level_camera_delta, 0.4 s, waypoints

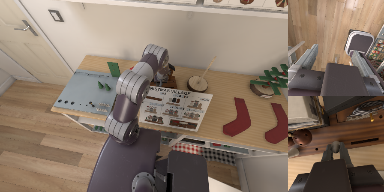R 122 752 564, -1 97 24, 100 0 4, 22. L -433 624 -452, 0 100 0, 17 0 98, 94. Base. Head -80 59. Camera 833, 0 86 52, 100 0 0

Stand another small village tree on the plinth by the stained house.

R501510501500500500496 L500500500 B500500500
